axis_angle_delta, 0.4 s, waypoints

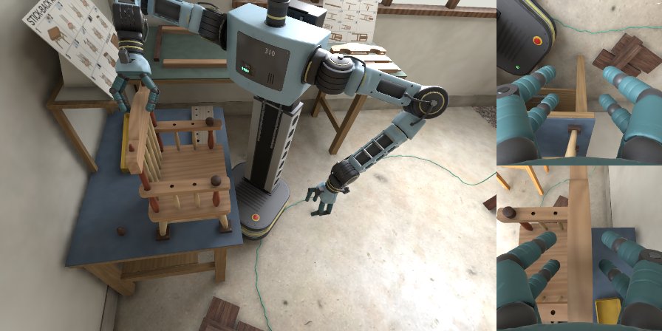R 498 -155 1143, 47 43 -77, 68 -73 1, 48, tips 19 -32 132, 19 32 131, -19 32 131, -19 -32 131. L 197 380 744, 15 -15 -98, 71 71 0, 50, tips 19 33 131, 19 -33 131, -19 -33 131, -19 33 131. Base. Camera 807 381 1595, -56 -30 -77, -56 82 9

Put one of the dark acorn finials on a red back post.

right position: -2.2 -3.9 6.0; rotation: 0.23 0.41 0.88 0.5; gripper: 5.0; thumb: 0.0 0.0 0.0; index: 0.0 0.0 0.0; middle: 0.0 0.0 0.0; ring: 0.0 0.0 0.0
left position: 0.0 0.0 0.0; gripper: 4.9; thumb: 0.0 0.0 0.0; index: 0.0 0.0 0.0; middle: 0.0 0.0 0.0; ring: 0.0 0.0 0.0
base: 0.0 0.0 0.0
